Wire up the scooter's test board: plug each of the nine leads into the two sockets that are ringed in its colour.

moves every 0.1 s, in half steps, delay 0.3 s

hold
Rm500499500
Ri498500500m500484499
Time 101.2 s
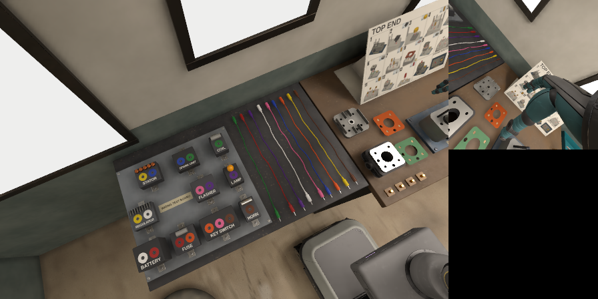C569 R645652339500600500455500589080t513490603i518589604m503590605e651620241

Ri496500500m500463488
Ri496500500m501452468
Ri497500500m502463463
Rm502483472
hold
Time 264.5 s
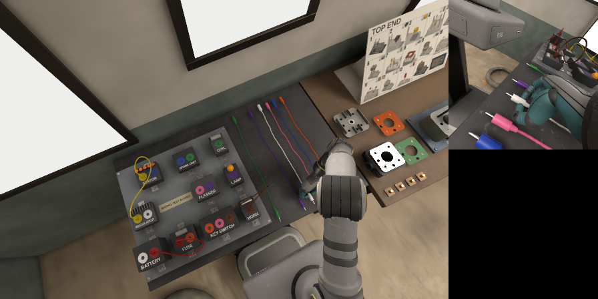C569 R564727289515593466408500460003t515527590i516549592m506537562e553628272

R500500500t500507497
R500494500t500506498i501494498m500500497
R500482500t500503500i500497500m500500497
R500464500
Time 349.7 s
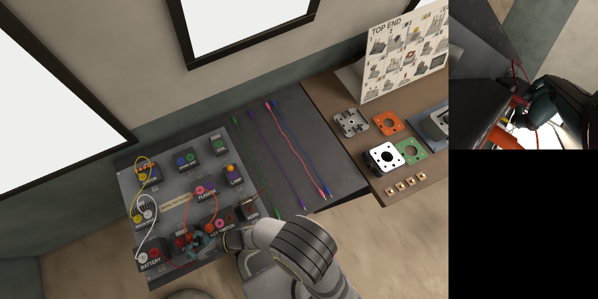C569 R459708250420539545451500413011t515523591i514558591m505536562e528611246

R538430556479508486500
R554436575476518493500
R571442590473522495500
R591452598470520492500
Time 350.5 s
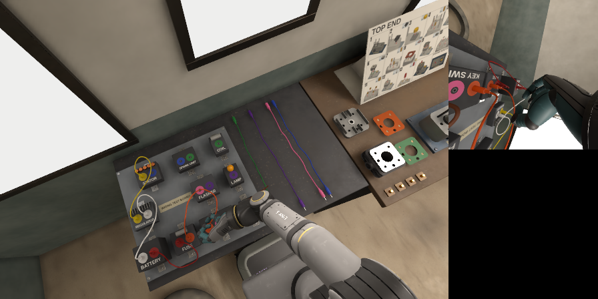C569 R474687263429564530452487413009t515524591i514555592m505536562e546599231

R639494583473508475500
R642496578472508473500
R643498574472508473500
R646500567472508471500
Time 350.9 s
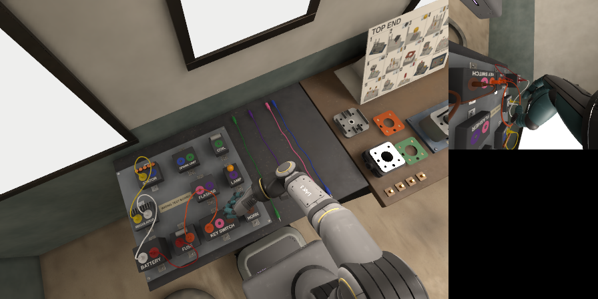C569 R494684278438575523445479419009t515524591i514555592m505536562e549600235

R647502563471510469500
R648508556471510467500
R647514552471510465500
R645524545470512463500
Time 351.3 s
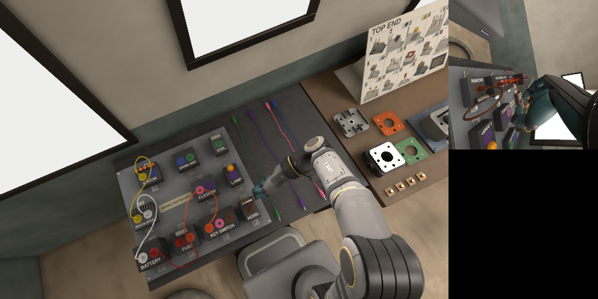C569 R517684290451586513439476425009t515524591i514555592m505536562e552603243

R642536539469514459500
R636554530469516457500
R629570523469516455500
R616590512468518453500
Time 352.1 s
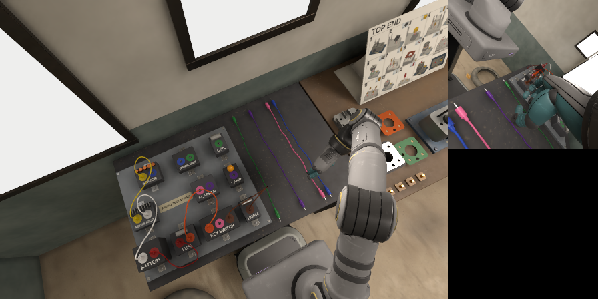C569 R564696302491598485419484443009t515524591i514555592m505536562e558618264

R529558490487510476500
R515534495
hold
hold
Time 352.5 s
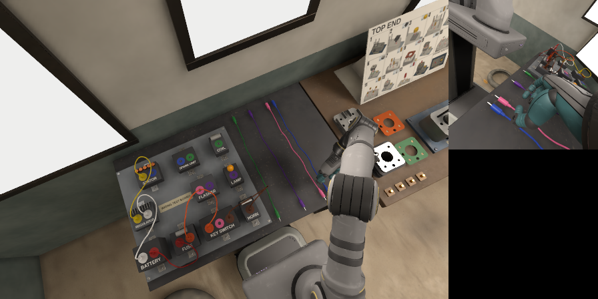C569 R577712300512594469412496453009t515524591i514555592m505536562e558630272

hold
hold
hold
hold
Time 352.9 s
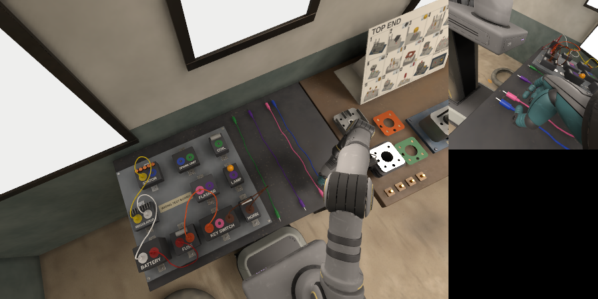C569 R579716299517593467411500455009t515524591i514555592m505536562e558632274

hold
hold
R500500498
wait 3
R503502493497502507500t500501500i500497500
R507508484493502514500t500503500i501495500
R515516473488504521500
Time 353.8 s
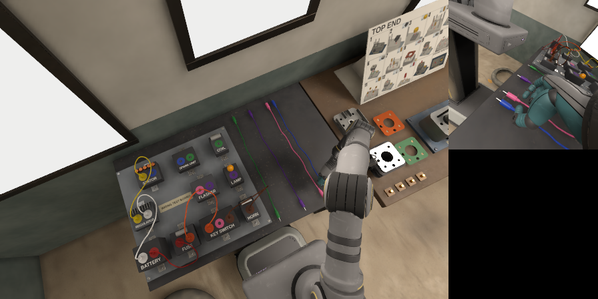C569 R579717299517593467411500455009t515524591i514555592m505536562e558632274

R518524466487504525500t500503500i501496500
R515530473490504520500t500503500
R509536482494502513500
R505534493497502507500t500502500
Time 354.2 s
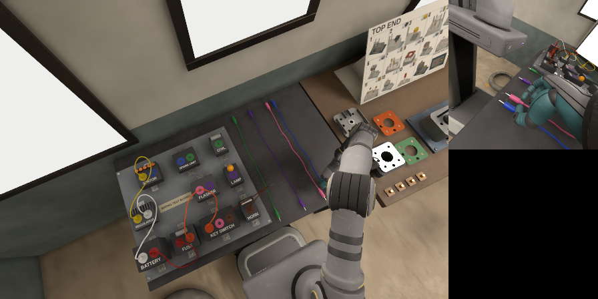C569 R580718296509592463410491457005t515526591i515551592m505536562e560634275

R508528498t500500499i500498499
R515518505t501506496i501493496m500500498
R522510510t500501499i500499499m500501500
R523506512t500503499i500498500m500500499
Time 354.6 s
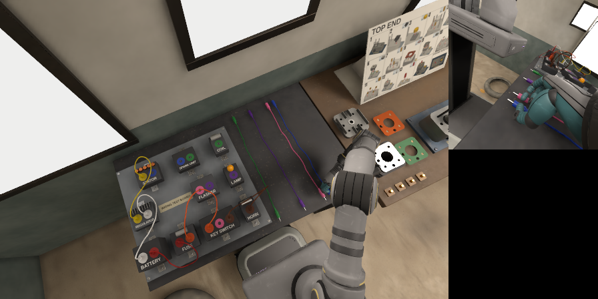C569 R581723293501591459411483459001t515529591i516549592m505536562e565639276

R520504510m500500499
Rt500499502i499504504m500500501
Ri499506505
Rt500498501i498506505
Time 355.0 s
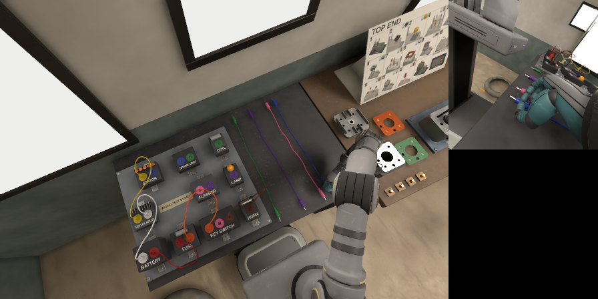C569 R585725294501591459411482459000t515531589i516545588m505537561e567642277

Ri498506504
Ri498506504
Ri498506504
R500500500
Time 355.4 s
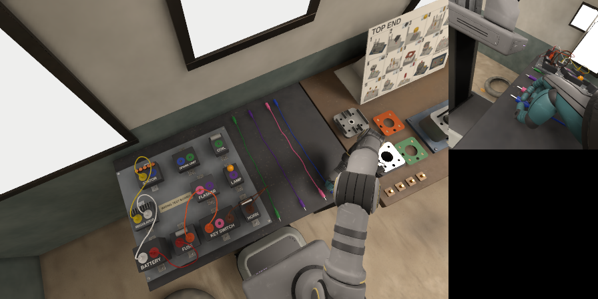C569 R586724295501591459411482459000t515530590i516547590m505537562e568643277

Ri498505504
Ri499504504
hold
Ri499502503
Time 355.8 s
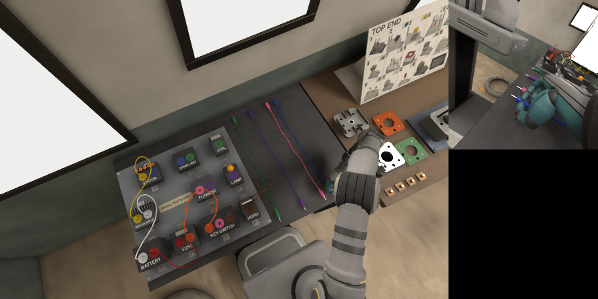C569 R586724295501591459411482459001t515530590i515550591m505537562e568643277

R498504500t500495500i498508502
Rt500494500i498510502
hold
Ri498507501
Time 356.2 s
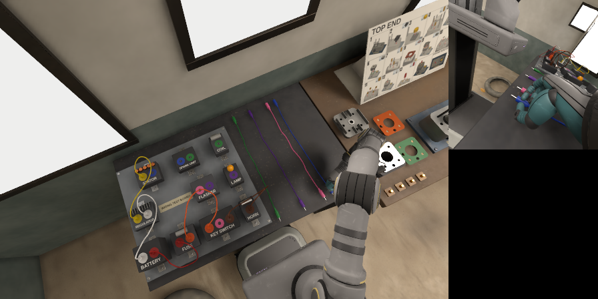C569 R586724295501591459411482459001t515529590i515551593m505537562e568643277

hold
R498502502
R500498502i499500501
R500486502i500498500
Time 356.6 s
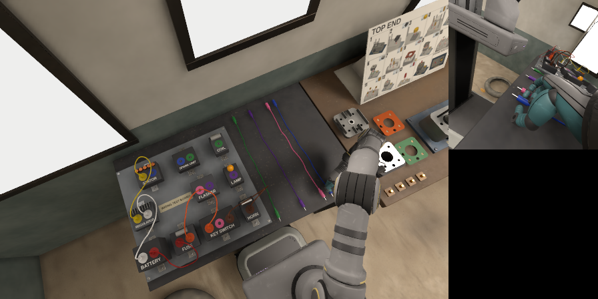C569 R586724295501591459411482459011t515524590i514559593m505537562e568643277

R499476504501500496500i500496499
R491474516506500489500i501495498
R485478527508500480500
R482482532511500475500
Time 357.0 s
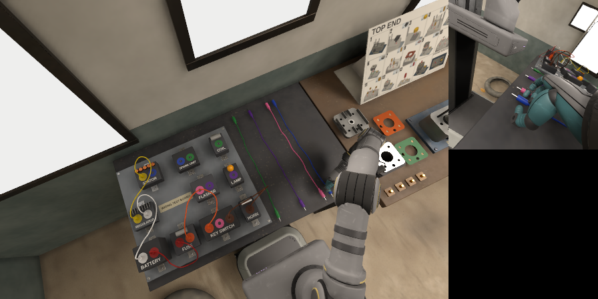C569 R586723295501591459411483459012t515523590i514560593m505537562e568643277

R485486527511500475500i500498500
R491490518i500499500
hold
hold
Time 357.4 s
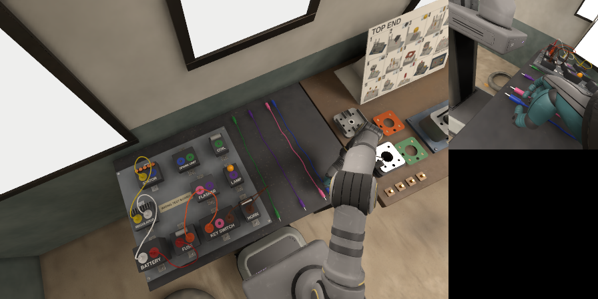C569 R584720299511592463409494458010t515523590i514556592m505537562e564639276

R500500502500500498500
hold
R500500500
hold
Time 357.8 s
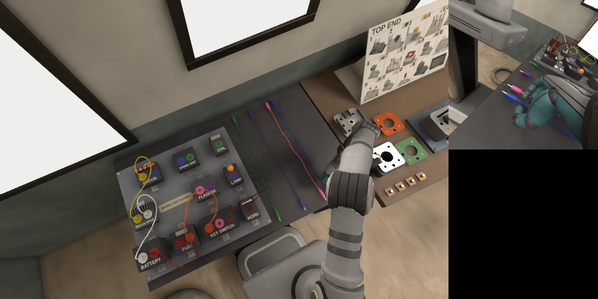C569 R583719301515593466409500458010t515524590i514555592m505537562e561636276

hold
R496494499
R491488498
R485484495
R480484494
R480490492
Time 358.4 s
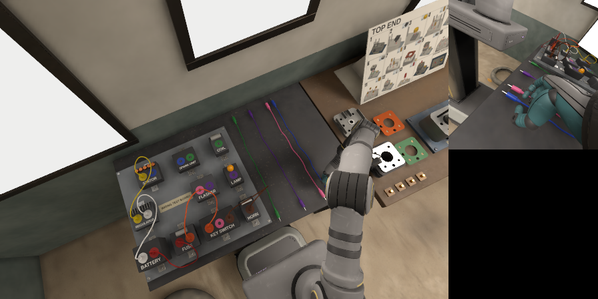C569 R583719301516593466409500458010t515524590i514555592m505537562e561636276

R482494493
R489498496
hold
hold
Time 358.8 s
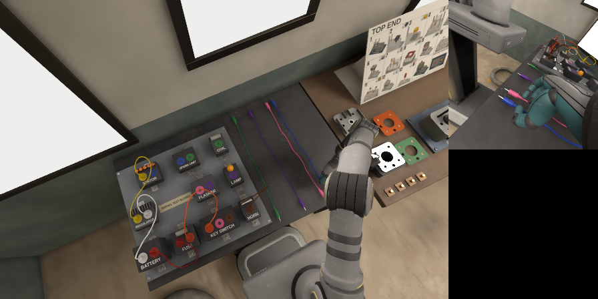C569 R581717300516593466409500458010t515524590i514555592m505537562e559633274

hold
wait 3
R502504491497500507500t500504500i501495500
R507508482494500513500
R511516473490500522500i501495500
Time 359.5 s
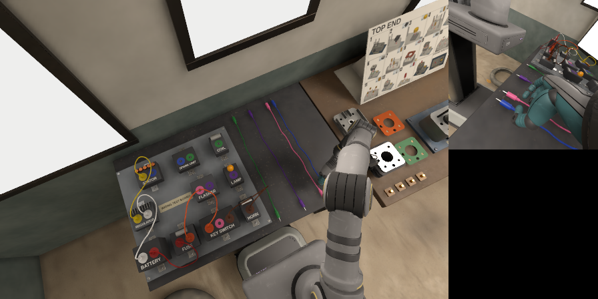C569 R579716299516593466409500458010t515524590i514555592m505537562e558633274

R514524469489500527500t500502500i500497500
R511532473490500522500t500502500
R509534484495500515500
R507534493497500507500t499500500
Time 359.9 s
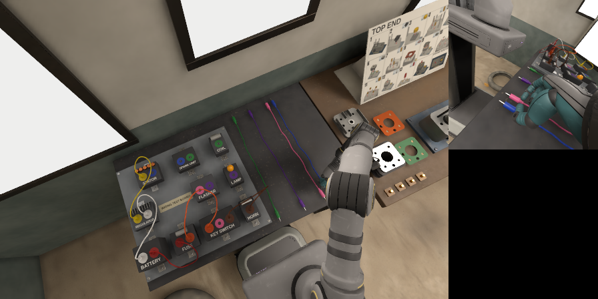C569 R580718296509592463410492458004t515527590i515550592m505537562e560634275

R506528499t500502499i501495498m500500499
R513518506t500501500i500500499m500499500
R520510508t501503499i501497498m500500499
R523506512t500500501i499503502m500500501
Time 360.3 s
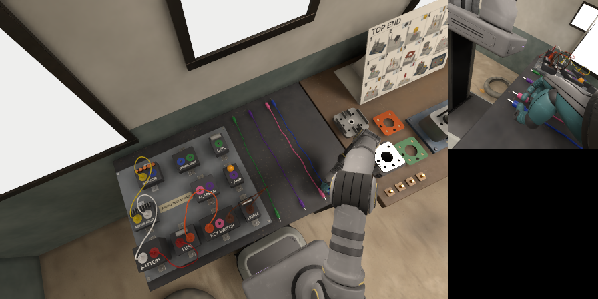C569 R582723294501591459411483459002t515529590i515549592m505537562e564639276

R520506510i499503503
Ri499504504
Ri499504504
hold
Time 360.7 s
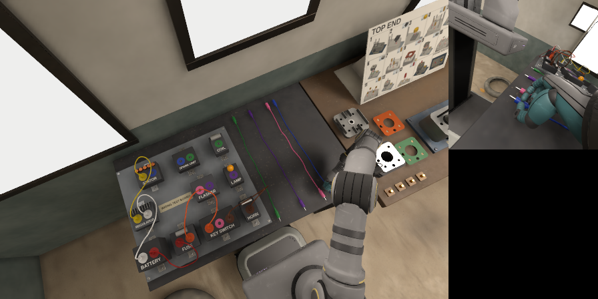C569 R584725295501591459411482459000t515530590i516546589m505537562e566643277

Ri498504504
hold
Ri498504504
R500500502500500500500
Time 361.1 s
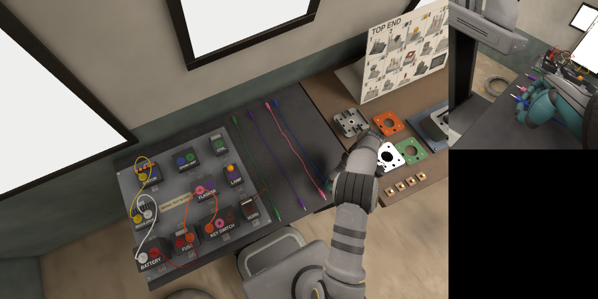C569 R586724295501591459411482459000t515530591i516548590m505537563e567644277

hold
hold
Ri499503503
R498504500
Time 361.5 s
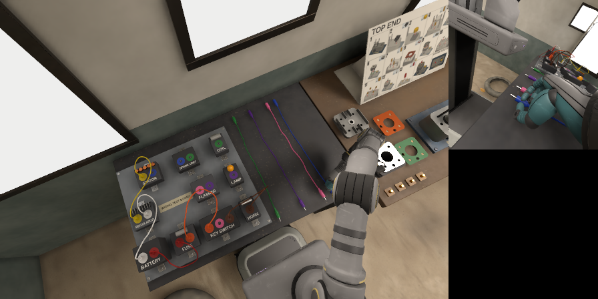C569 R586724296500591459411482458001t515530591i515549592m505537563e568644277

R500500500500500500500i499502502
hold
hold
Ri499501501
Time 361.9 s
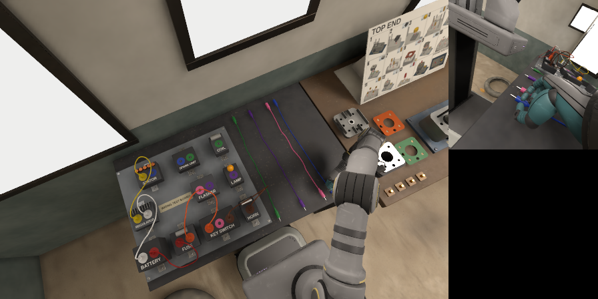C569 R586724296500591459411482459001t515529591i515550593m505537563e568644277

R500500500i499501500
hold
Ri499500500
hold
Rt500499500i500501499
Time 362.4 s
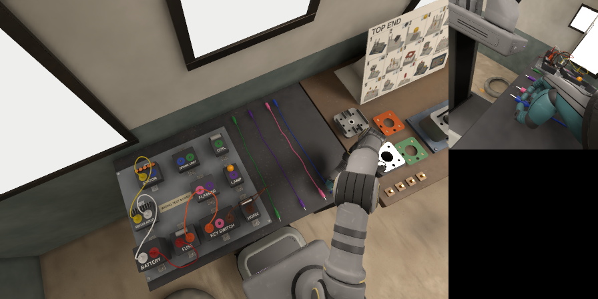C569 R586724296500591459411482459001t515529591i515550593m505537563e568644277

Rt500495500i499506499
hold
Ri500504499
Rt500498500i500500499
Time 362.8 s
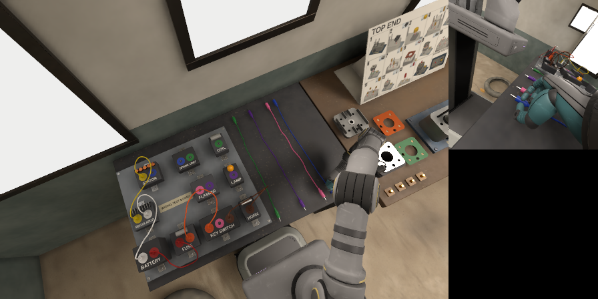C569 R586724296500591459411482458002t515529591i515551593m505537563e568644277

R498500500
R498502500500500498500
R498494498
R498482500
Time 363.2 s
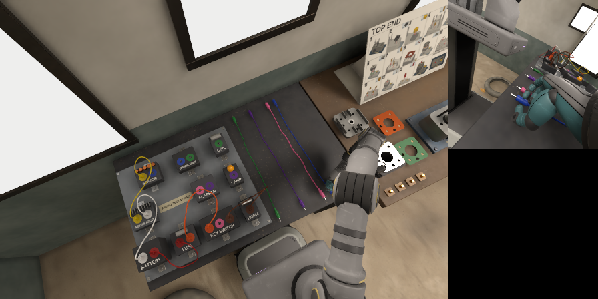C569 R586724296500591459411482458009t515525591i515555592m505537563e568644277

R494476509503500493500
R488478523507500484500
R485482529510500478500
R484482532513500475500
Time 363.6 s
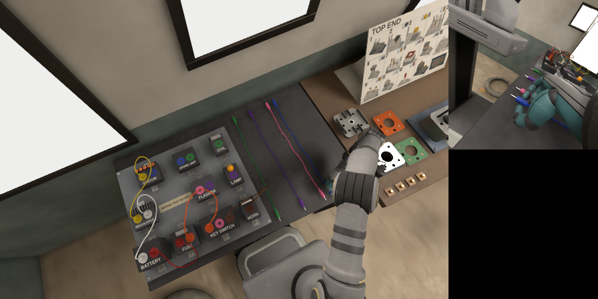C569 R586722296501591459411483459009t515524591i515555591m505537563e567643277

R488486523510500480500
R493492514
R497496507503500493500
hold
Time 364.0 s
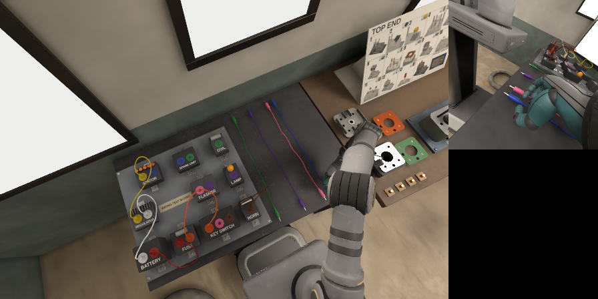C569 R584720300512593464409495458009t515524591i515555591m505537563e563639276

hold
R500500500
hold
hold
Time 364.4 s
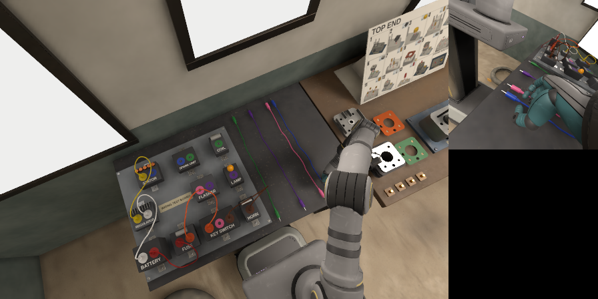C569 R583719301516593466409500458009t515524591i515555591m505537563e561637276

R491506498502500502500t500501500
R483512497505500503500t500505498i501495498m500500499
R477520496509500504500t500502500i500498500
R475528495511500504500t501505498i501495498
R479532496t501511494i502490495m500500497
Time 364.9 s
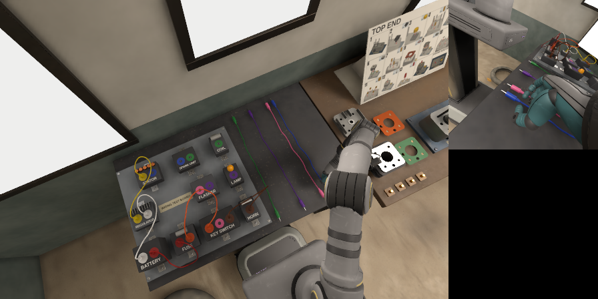C569 R583719301515593467409500458008t515525591i515555591m505537563e560637276

R487532496505500503500t500500499i500499500m500500501
R494524499t500504499i500495499m500500499
R498518500t499493504i498506504m500500502
Ri499505502
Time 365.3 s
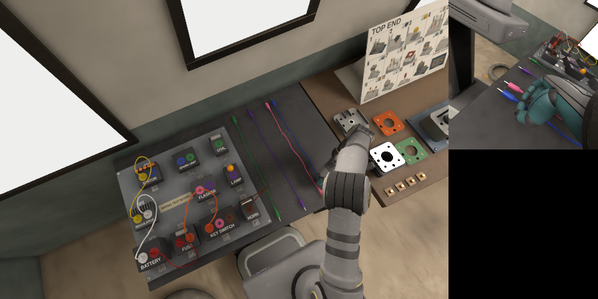C569 R579724301513595471409500458000t515533587i516547588m505537561e559636275

hold
Ri499505502
hold
Ri500500501
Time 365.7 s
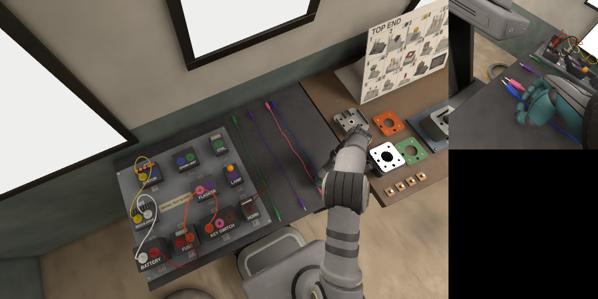C569 R579727301513595472409500458002t515528590i515550590m505536562e559637276

Rt500498501
Rt500504500i500497500
Ri501495500
Rt500504500
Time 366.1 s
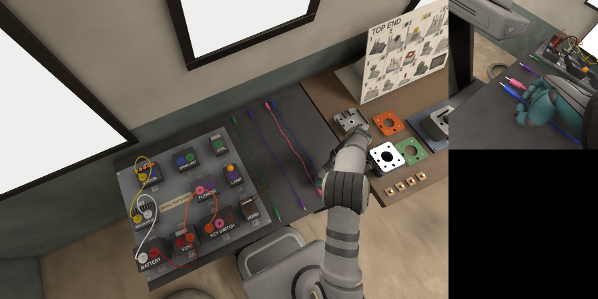C569 R579727301513595472409500458004t515527590i515552592m505537562e559637276

Rt500503500i501495500
Ri500495500
Rt500502500i500495500
Rt499503500i500495499
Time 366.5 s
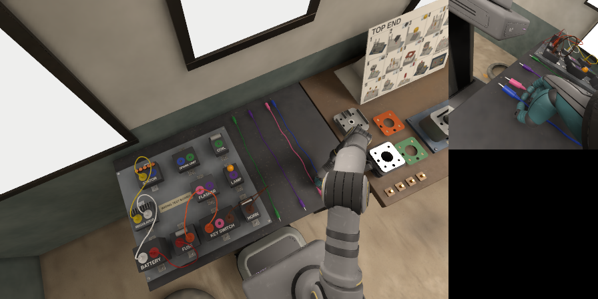C569 R579727301513595472409500458000t515531590i516548592m505537562e559637276

Ri501495499
Rt500504500
Rt500501499i501498499
Rt500504498i501496497m500500499
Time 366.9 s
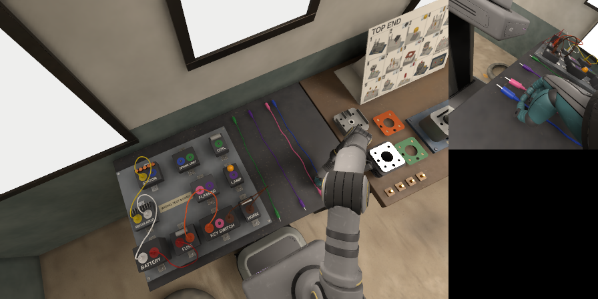C569 R579727301513595472409500458000t515532591i516544592m505537562e559637276

Rt500506496i501493495m500500497
R500500500t500507497
R502494500m500500497
R504488501500498500500m500500497
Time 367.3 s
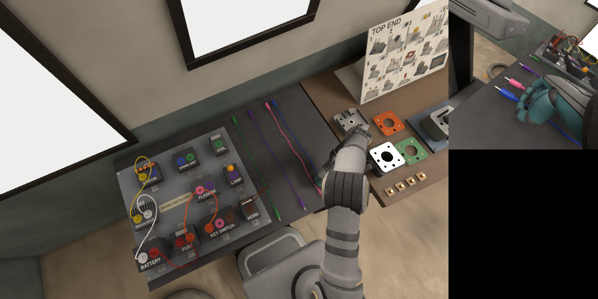C569 R579727301513595472409500458000t515532590i516544592m505537562e559637276

R514482507500494500500t500506497
R523482514500490500500t500504498i501495497m500500497
R534488520500486500500t500503499i501496498
R539496523500484500500
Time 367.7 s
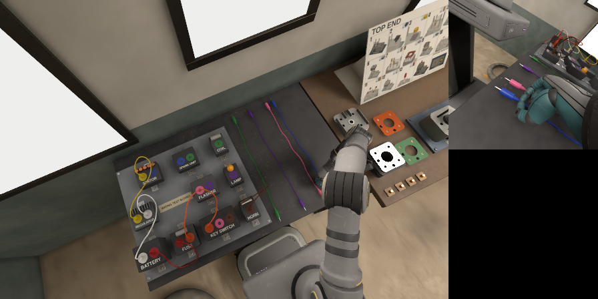C569 R579726301513595472410499457000t515532590i516544592m505537558e559637276

R534508520
R525514513500492498500
R513516506
R505512503i500497498
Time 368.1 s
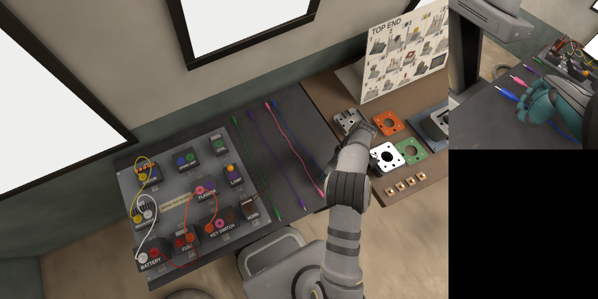C569 R584724304515595473413499451000t515532591i516544592m505537556e561639277

R502508502502498500500t500499499i500501499m500500502
Rt499495500i499507500m500500505
Rt500492500i499510499m500500503
Rt499492501i498510500m500500502
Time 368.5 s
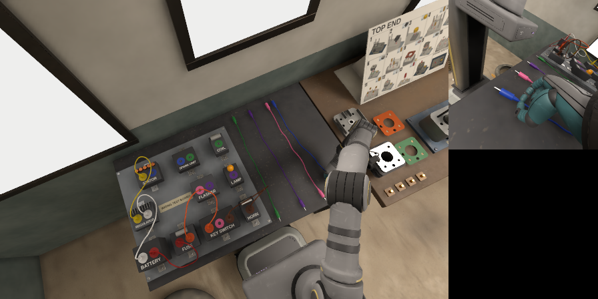C569 R587726305516595473414500449000t515532591i516544592m505537556e563643278

Rt500493501i499507500m500500503
Ri500502500
Rt500496500i500501500
R500498500
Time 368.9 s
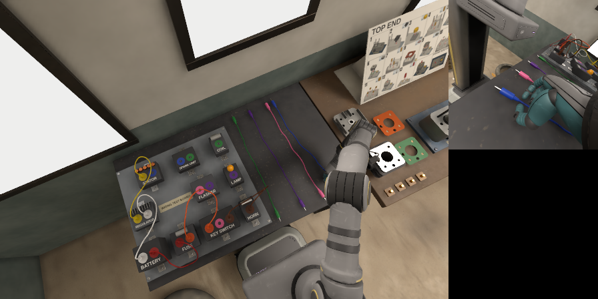C569 R587727305516595474414500448007t515525590i515554591m505537559e563643278

R500492500t500499500i500499500
R500484500498500500500t500504499i500497499m500500499
R500472498495500497500t500506499i500496499m500500497
R501464496493500495500t499500500i500500501m500500499
